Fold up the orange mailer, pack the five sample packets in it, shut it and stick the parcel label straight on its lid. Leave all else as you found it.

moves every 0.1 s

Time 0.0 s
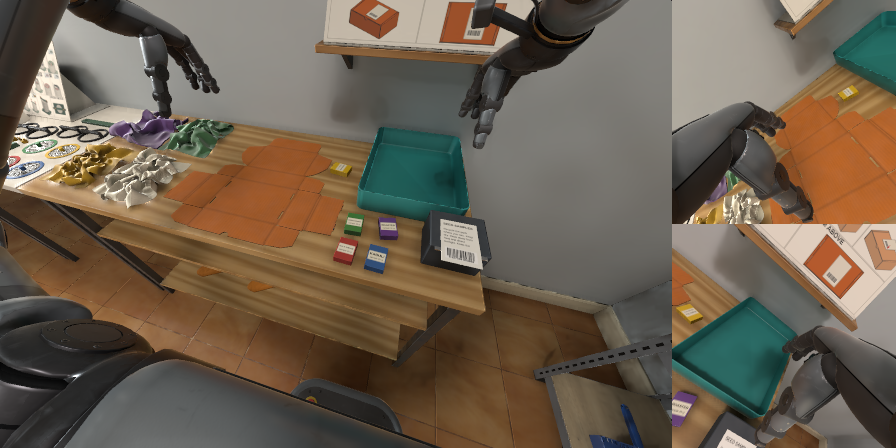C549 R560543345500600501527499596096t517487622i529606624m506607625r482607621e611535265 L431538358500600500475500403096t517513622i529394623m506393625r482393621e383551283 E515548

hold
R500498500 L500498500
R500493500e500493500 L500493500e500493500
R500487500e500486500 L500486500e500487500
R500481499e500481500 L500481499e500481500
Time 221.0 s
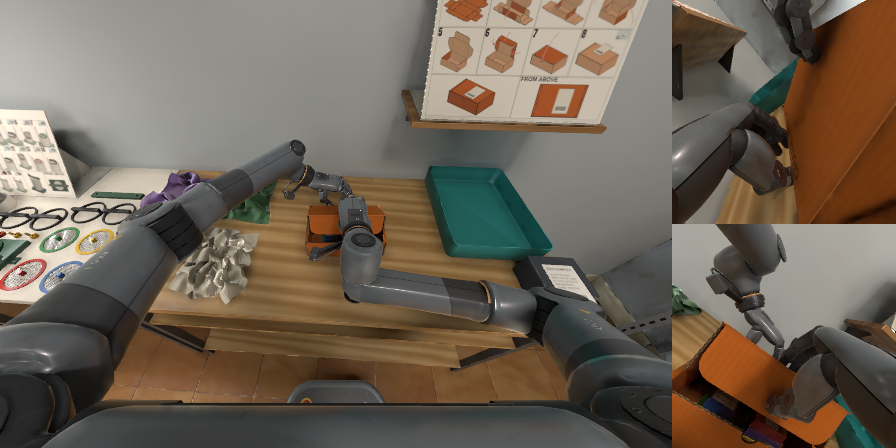C550 R506614348500585553501447585040t517518624i526575625m506576625r485575621e592597276 L501634379529596502405529494026t517474623i525432625m506432625r486432621e427573303 E500550

R501514497510500500500
R501514496510500500500
R501514495509500500500
R500513495507500500500
R500512496505500500500
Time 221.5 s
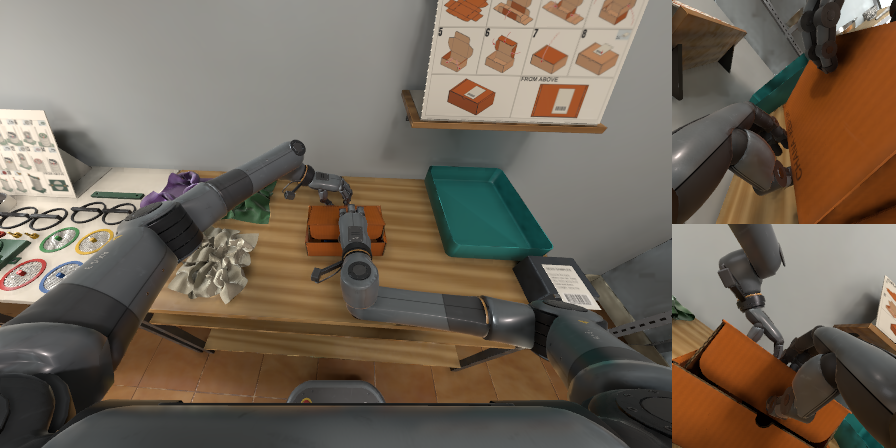C550 R506620346500576565501435576041t517518624i526576625m506576625r485575621e593600272 L501634379529596502405529494026t517474623i525432625m506432625r486432621e427573303 E500550

R500508498t499501500m500499500
hold
hold
R501499497491500500500t499499500i500502500m500502500r500503500e501497503
R501498493480501500500t499498500i500503500
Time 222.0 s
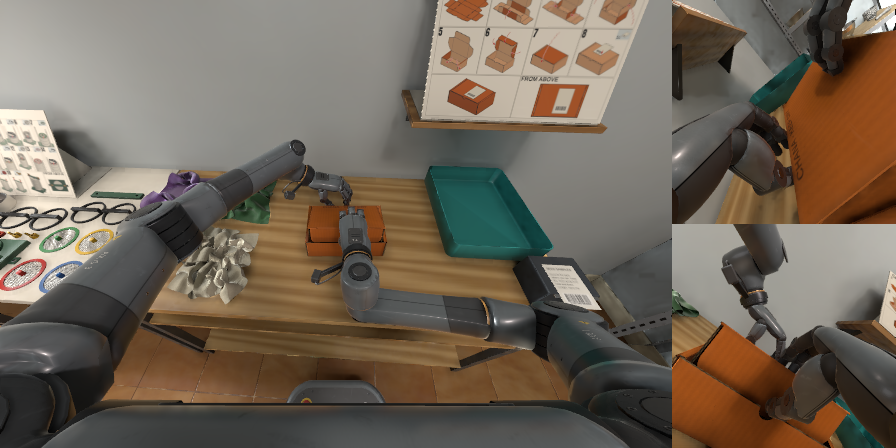C550 R506621344500580559501441580047t516515624i526578625m506578625r485577621e593600271 L501634379529596501405529495026t517474623i525432625m506432625r486432621e427573303 E500550

R500499494471501500500r500503500 Li500501499
R499504496465500500500e491496514
R499508497470499499500t501500500 Li500499500
R499511497480499500500m500497499
R499513498490500500500i500499500
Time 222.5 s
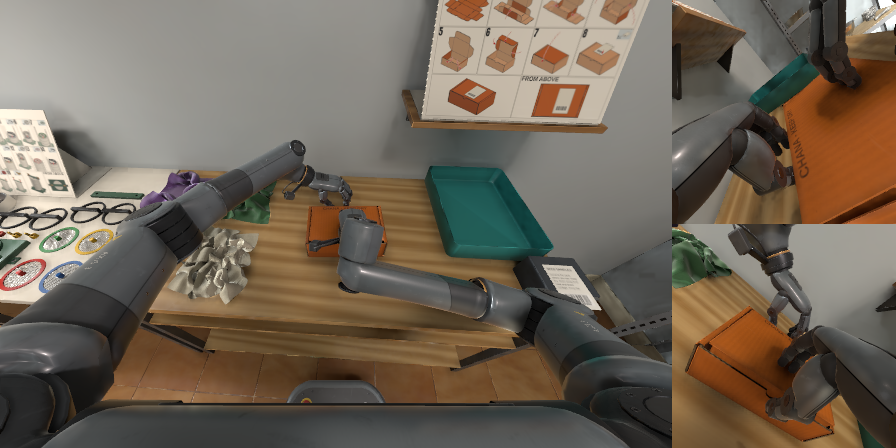C550 R506625341500599515501485599048t517515624i526579625m506580624r485579621e589599276 L501634378529596501404529495026t517474623i525432625m506432625r486432621e427573303 E500550

R500512498
R500508498499500500500m500497500
Rm500499501
Rm500500501
Ri500497500
R500500500t500503500i500497500m500498500r500497500 L500498501t500503500i500497500m500497500r500497500
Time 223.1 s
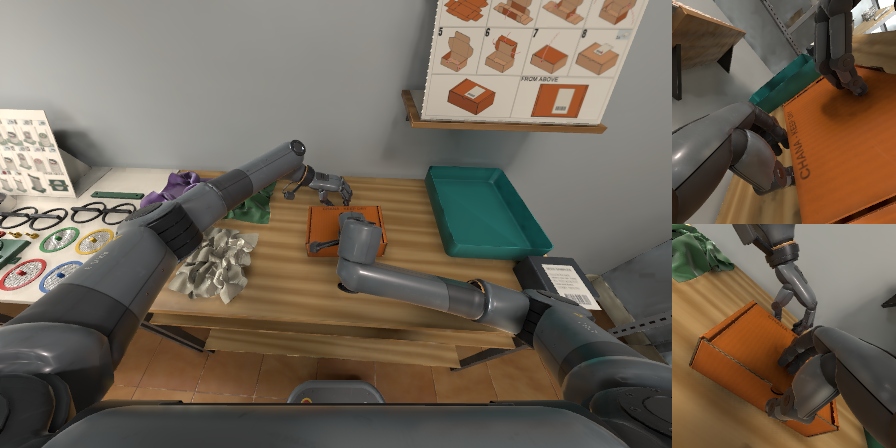C550 R506627341500599514501486599046t517515624i526579625m506578625r485579621e589600276 L501634379529596501404529495026t517474623i525432625m506432625r486432621e427573303 E500550

R500486500t500505500i499494500m500496500r500495500 L500486505500499500500t500509500i501491500m500491500r499491500
R501470501t500502500i500499500m500499500 L500472510t500510500i501490500m500490500r499490500e499484504
R506465503502500500500t500508499i500496499m500498500 L499465512500498500500e500480507
R515471506504500500500t500501500i500498500m500498500 L498466511
R533484512507500500500t500504499i500496499e527487488 L493472504500499502500
